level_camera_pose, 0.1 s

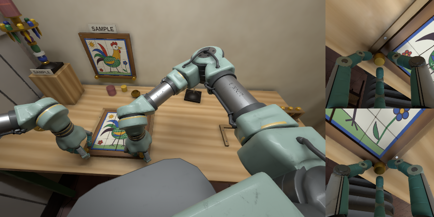R -85 530 237, 0 100 0, 99 0 12, 38, tips 0 -27 146, 24 13 147, -24 14 147. L -330 529 250, 1 100 0, 34 0 94, 38, tips 0 27 147, 23 -14 146, -24 -13 147. Base. Head -21 47. Camera 571, 0 73 68, 100 0 0
R479632309500600500599500512038t500500500i500500500m500500500 L417632313501600500534500594038t500500500i500500500m500500500 B500500500 E500500

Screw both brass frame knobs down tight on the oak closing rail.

R479632309500600500572500570038i500500499 L417632313500600500468500595038
